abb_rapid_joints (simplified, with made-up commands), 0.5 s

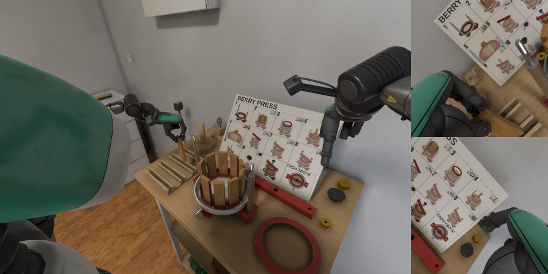R joints 133 64 -100 106 -97 76 -136, 558 -262 293, 0 0 -100, 100 -1 0, 96, tips 15 -12 123, 23 106 124, 6 106 125, -10 40 66, -21 39 60. L joints 118 65 -104 104 86 -45 14, 599 219 179, 12 -5 -99, -87 48 -13, 5, tips 15 -35 124, 23 -55 125, 7 -55 125, -10 -40 58, -21 -40 53. Torso joints 178. Base. Camera 119 -205 580, 71 44 -54, 47 -88 -10
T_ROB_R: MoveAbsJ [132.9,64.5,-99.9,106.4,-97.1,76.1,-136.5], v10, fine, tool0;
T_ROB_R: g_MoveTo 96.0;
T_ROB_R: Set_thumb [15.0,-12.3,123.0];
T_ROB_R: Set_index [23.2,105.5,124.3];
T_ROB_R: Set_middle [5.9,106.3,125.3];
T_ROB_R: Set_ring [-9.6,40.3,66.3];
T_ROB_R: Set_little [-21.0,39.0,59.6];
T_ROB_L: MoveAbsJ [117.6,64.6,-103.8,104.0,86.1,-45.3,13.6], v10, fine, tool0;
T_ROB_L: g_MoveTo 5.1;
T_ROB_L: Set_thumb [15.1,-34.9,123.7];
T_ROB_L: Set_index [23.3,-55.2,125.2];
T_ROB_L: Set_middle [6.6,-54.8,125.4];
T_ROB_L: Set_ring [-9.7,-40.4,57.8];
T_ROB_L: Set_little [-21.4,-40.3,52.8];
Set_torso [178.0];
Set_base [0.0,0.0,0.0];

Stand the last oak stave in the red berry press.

T_ROB_R: MoveAbsJ [133.2,64.5,-99.8,106.3,-97.0,76.3,-136.6], v10, fine, tool0;
T_ROB_R: Set_thumb [14.9,-12.0,123.1];
T_ROB_R: Set_index [23.1,105.6,124.2];
T_ROB_R: Set_middle [6.0,106.3,125.3];
T_ROB_R: Set_ring [-9.6,40.4,66.3];
T_ROB_R: Set_little [-20.9,38.8,60.5];
T_ROB_L: MoveAbsJ [121.8,69.5,-102.7,122.3,90.8,-47.5,10.7], v300, fine, tool0;
T_ROB_L: g_MoveTo 0.0;
T_ROB_L: Set_thumb [21.9,-79.6,96.2];
T_ROB_L: Set_index [18.9,-32.1,113.2];
T_ROB_L: Set_middle [3.8,-30.7,110.2];
T_ROB_L: Set_ring [-9.7,-41.3,56.6];
T_ROB_L: Set_little [-21.6,-41.9,51.1];
Set_torso [176.3];
